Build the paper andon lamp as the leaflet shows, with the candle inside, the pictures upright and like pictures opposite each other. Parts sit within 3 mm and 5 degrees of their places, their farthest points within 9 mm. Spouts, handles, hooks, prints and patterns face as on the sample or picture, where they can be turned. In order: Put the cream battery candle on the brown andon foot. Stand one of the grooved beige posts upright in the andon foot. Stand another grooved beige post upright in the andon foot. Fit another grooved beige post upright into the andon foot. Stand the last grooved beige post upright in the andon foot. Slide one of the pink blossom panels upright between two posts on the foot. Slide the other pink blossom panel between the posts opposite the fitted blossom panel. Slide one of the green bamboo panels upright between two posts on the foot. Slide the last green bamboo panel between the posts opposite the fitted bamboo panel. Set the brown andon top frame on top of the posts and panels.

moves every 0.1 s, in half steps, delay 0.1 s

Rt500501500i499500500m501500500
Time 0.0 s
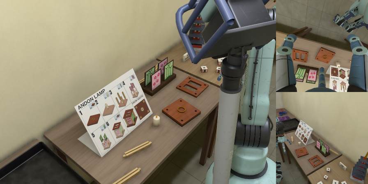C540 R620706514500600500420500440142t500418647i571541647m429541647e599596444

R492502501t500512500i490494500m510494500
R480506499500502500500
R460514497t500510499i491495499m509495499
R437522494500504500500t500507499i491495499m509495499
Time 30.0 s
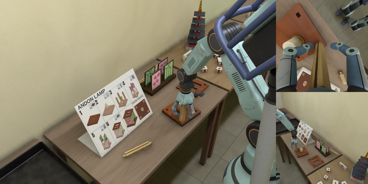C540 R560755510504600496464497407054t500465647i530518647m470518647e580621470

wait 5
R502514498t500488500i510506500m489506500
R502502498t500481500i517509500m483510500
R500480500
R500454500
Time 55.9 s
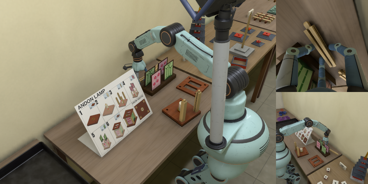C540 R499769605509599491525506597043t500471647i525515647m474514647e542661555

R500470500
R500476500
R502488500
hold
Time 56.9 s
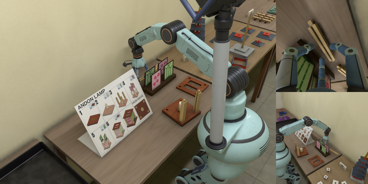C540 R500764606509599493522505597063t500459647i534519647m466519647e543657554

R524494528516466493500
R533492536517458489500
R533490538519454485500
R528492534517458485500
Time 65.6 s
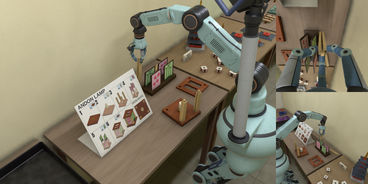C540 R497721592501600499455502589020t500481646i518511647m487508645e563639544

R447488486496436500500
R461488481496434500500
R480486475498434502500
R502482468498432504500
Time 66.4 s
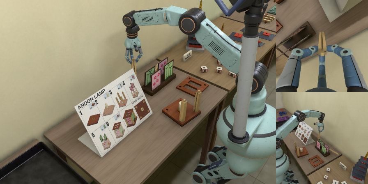C540 R493715580501600497400501509021t500481646i518511647m487508645e567628536

R596474441500434506500m502498499
R602478439500434504500
R598484437500434504500
R592490435502432504500i494493496m499500500
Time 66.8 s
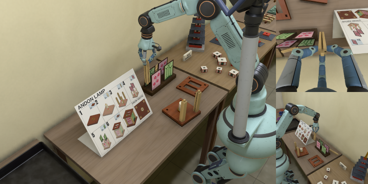C540 R514710566497600497409496459020t500481646i518511647m488508645e585608526

R582500436502432502500
R568510439502434502500
R554522440502434502500i495494497m502499499
R540534439502432502500
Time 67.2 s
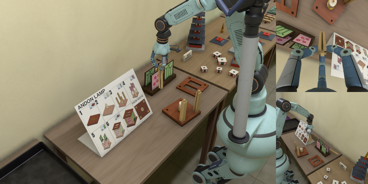C540 R531710552495600498441495419021t500481646i517511646m487508645e597599517

R526542442500432502500
R518550443500432502500i495493497m499500500
R514552447502438502500
R511550455502450502500
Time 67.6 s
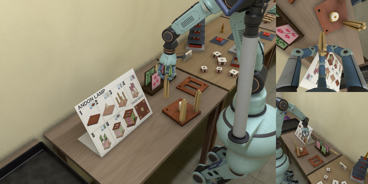C540 R536721539494600496489495401020t500481646i517511646m487508645e597599515

R508542465500462502500i495494497m502499499
R505532480500476500500
R501520490500488500500
Ri495493497m500500501
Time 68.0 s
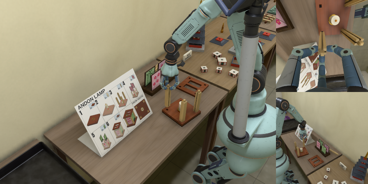C540 R538729533495600496515496401020t500481646i517511646m487508644e594601515

hold
hold
Rm498501500
hold
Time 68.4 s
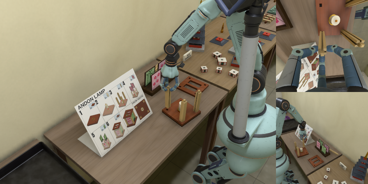C540 R538729533495600495515496401021t500481646i517511646m487508645e593601515

hold
Rm498501500
hold
Rm498501500
hold
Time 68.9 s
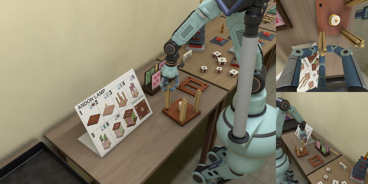C540 R538729533495600495515496401023t500481646i517511646m483510645e594601515

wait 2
R502504502498498502500
R502508504498496504500
R502510504498496504500
R502508504498496504500
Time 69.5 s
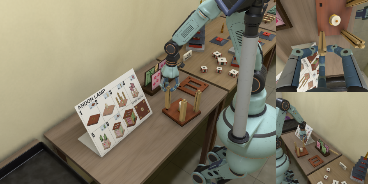C540 R538731533493600494517495402023t500481646i517511646m483510645e593601516

R502504502
hold
hold
hold
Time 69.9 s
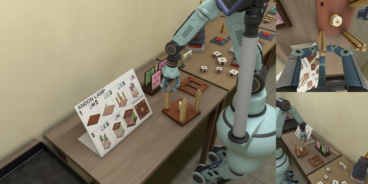C540 R539731533492599493518495402023t500481646i517511646m483510645e593601516

hold
hold
hold
R498502498
hold
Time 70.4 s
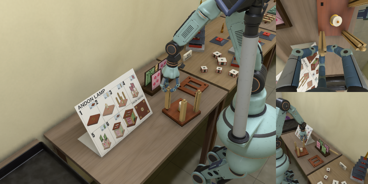C540 R538732533492599493518495402023t500481646i517511646m483510645e593601516

R500502498
R500504498
R500506500
R500508500
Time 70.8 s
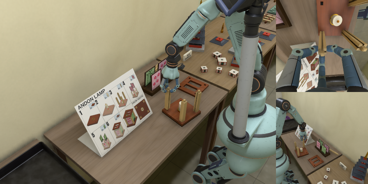C540 R538732533492599493518495402023t500481646i517511646m483510645e592601517

R500510500
R502514500
hold
R500504500
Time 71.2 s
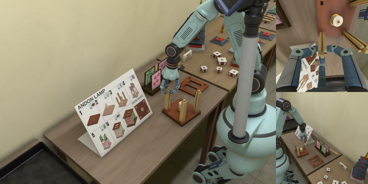C540 R538734533492599493518495402023t500481646i517511646m483510645e591602517

hold
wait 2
R500496500
R500492500
R500488500
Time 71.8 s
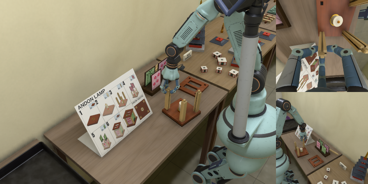C540 R538733533492599493518495402023t500481646i517511646m483510645e592602517

R500488500
hold
R498498500
hold
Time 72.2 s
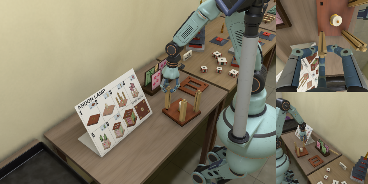C540 R538732533492599493518495402023t500481646i517511646m483510645e593601516

hold
hold
R502502500
R502504500
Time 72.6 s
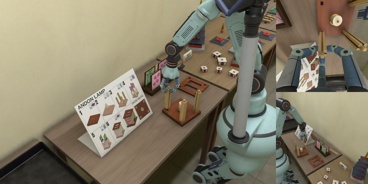C540 R538732533492599493518495402023t500481646i517511646m483510645e593601516

R502506502
R502508502
R500508500
R500510498
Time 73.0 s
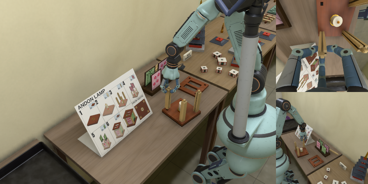C540 R539734533492599493518495402023t500481646i517511646m483510645e592602517

R500510500
R500510500
hold
R500504500
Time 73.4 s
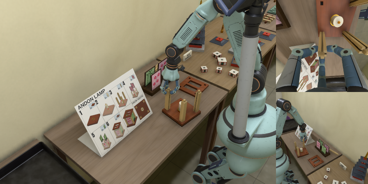C540 R539735533492599493518495402023t500481646i517511646m483510645e591603518

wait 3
R500504500t500503499i498496499m499501500
R500506500t500501500i499500500m500499500
R500508500t500498500i502501500m498501500
R500514500t500496500i504502500m496502500
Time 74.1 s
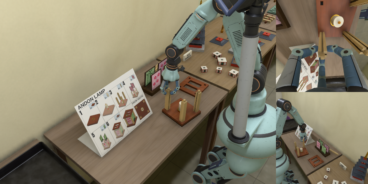C540 R539736533492599493518495402025t500481647i518512646m482510645e590603518

R498530498500500498500t500487500i510504500m490506501
R496546498502502496500t500484500i512506500m490506501
R496556498504504496500t500489500i509504500m492505501
R496560496504504496500
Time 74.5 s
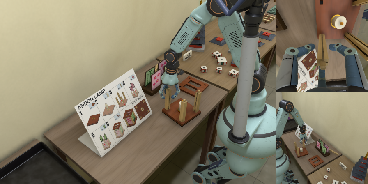C540 R538746533494600495517496402051t500465647i529517646m472516646e582608521

R498546498
R500534500
R500524500m499501500
R500522500
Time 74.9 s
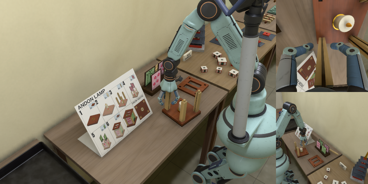C540 R538753533495600496516496401054t500465647i530517646m471517646e576613523

R500526498
R500528498
R500522500
hold
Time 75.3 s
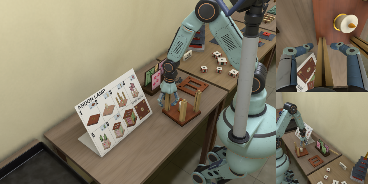C540 R538755533495600496516497401054t500465647i530517646m470518646e574614524

hold
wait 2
R498518500
hold
R500518500
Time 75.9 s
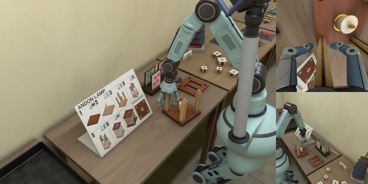C540 R538755533495600496516497401054t500465647i530517646m470518646e574614524

hold
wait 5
R500510498t500505500i496498500m504498500
R500498498
R500484498t500505500m504498500
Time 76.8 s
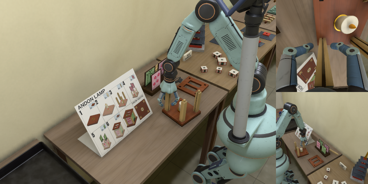C540 R538755533496600496516497401050t500467647i529517646m472517646e575614523

R500464500t500502499i497499499m503498499
R500434500t500505498i493496498m507496498
R500412500t500502500i498499500m502499500
R500398498t500504499i496497499m504497499
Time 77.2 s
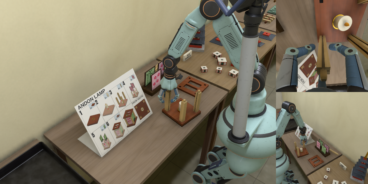C540 R538744533495600496516497401038t500472645i523514645m477514645e584606519

R500392502t500498501i503501501m497501501
R501396518
R505414540t500497501
R509448572i501501501
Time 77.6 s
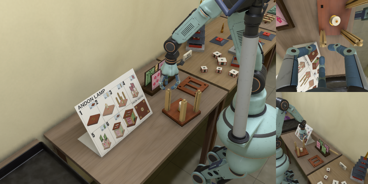C540 R538722536495600496516497401041t500472646i525514646m476514646e599598514

R511478601
R514498613
R514508613
R513520595
